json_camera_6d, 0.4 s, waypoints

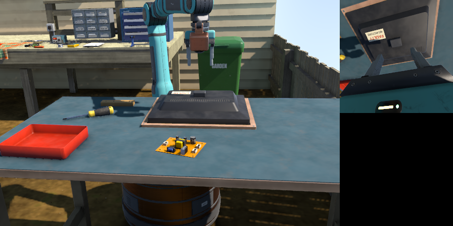R 119 -198 1263, 4 94 33, 99 1 -13, 75. Base. Camera 1296, -4 -94 -33
{"arm": {"position": [0.119, -0.198, 1.263], "rotation": [0.128, -0.336, 0.933, 0.991, 0.009, -0.133], "gripper": 0.075}, "base": [0.000, 0.000, 0.000]}

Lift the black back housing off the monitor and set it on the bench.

{"arm": {"position": [0.121, -0.082, 1.299], "rotation": [0.137, -0.337, 0.932, 0.990, 0.012, -0.141], "gripper": 0.075}, "base": [0.000, 0.000, 0.000]}
